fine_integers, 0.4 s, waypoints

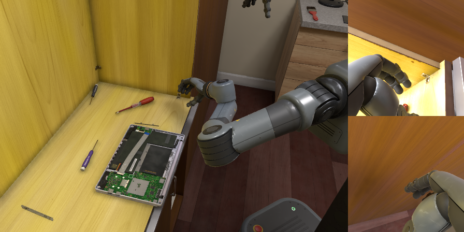R 533 33 1158, 0 0 -100, 100 0 0, 96, tips 17 -13 122, 29 106 124, 6 107 125, -18 107 121. L 542 311 827, 41 40 -82, -91 26 -33, 46, tips 17 -15 124, 26 -78 125, 6 -78 125, -15 -78 121. Camera -317 909 1582, 66 -41 -63, -50 -87 4
53272,3251,115845,22205,22221,-2,9600,1682,-1268,12194,2906,10595,12350,560,10698,12462,-1797,10678,12109,54206,31140,82700,-16172,19504,608,4615,1679,-1535,12375,2639,-7823,12493,560,-7777,12513,-1536,-7788,12098

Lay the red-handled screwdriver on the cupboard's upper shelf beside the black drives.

53268,3249,115865,22206,22224,-3,9600,1682,-1266,12195,2905,10593,12350,560,10697,12462,-1797,10676,12109,62161,39954,84157,-20693,20600,240,4573,1690,-1545,12377,2604,-7831,12489,560,-7772,12517,-1582,-7801,12102
